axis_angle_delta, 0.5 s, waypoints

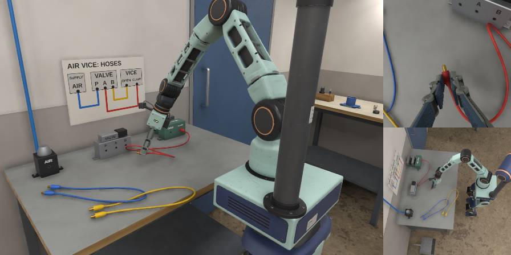R 579 63 88, 28 28 -92, 70 -71 0, 15. Base. Camera -303 623 540, 69 -65 -32, -68 -73 1

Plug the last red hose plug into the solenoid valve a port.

position: 7.9 2.8 -1.6; rotation: -0.03 0.04 -1.00 34.4; gripper: 0.0
base: 0.0 0.0 0.0
